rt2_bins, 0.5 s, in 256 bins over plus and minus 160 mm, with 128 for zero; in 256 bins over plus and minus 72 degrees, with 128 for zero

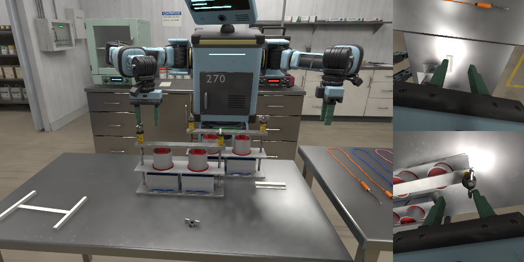R 485 -304 274, 1 -1 -100, 4 -100 1, 56. L 503 339 307, 0 0 -100, 99 -11 0, 42. Base. Camera 1397 -44 587, -93 -8 -35, -8 100 0

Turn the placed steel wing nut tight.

0 150 124 127 128 128 171 126 128 128 128 128 128 128 159 128 128 128
